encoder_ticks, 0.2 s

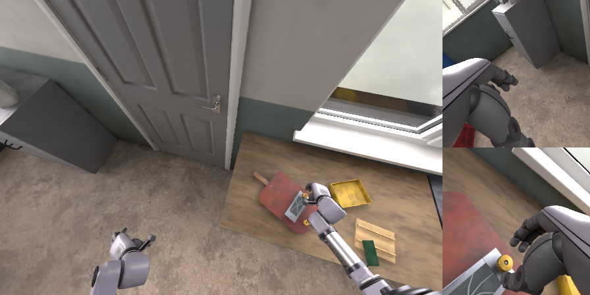R joints -32 29 94 -9 -38 63, 278 -490 78, -1 1 -100, 81 -59 -1, 41, tips 15 19 124, 23 75 126, 5 75 125, -11 40 66, -27 38 59. L joints -32 26 130 164 75 -107, 293 325 179, 13 2 -99, -61 -79 -9, 96, tips 15 12 123, 26 -105 124, 5 -106 125, -16 -106 122, -40 -102 103. Torso joints 659. Base. Head -15 63. Camera 221 -16 952, 44 -12 -89, -26 -97 0
1686,2378,3121,1948,1619,2763,41,15,19,124,23,75,126,5,75,125,-11,40,66,-27,38,59,1688,2342,3523,3912,2906,833,96,15,12,123,26,-105,124,5,-106,125,-16,-106,122,-40,-102,103,659,0,0,2048,1878,2764

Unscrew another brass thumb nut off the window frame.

1754,2297,3112,1829,1396,3012,41,15,19,124,23,75,126,5,75,125,-12,40,66,-27,38,59,1688,2342,3523,3912,2906,832,96,15,12,123,26,-105,124,5,-106,125,-16,-106,122,-40,-102,103,659,0,0,2048,1879,2764
